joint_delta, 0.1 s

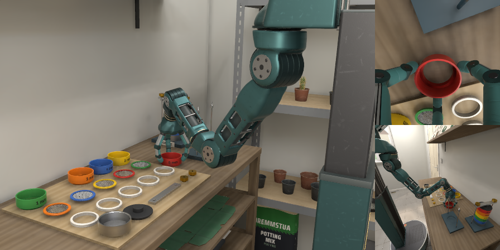R joints 24 30 97 -15 -90 -161, 517 -230 31, 0 0 -100, -66 75 0, 78, tips 0 -47 152, 41 24 153, -41 24 153. Torso joints 637. Base. Camera -184 979 509, 45 -86 -25, -88 -47 2

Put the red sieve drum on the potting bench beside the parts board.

R500500498500501500502t500499500i501501500m499501500
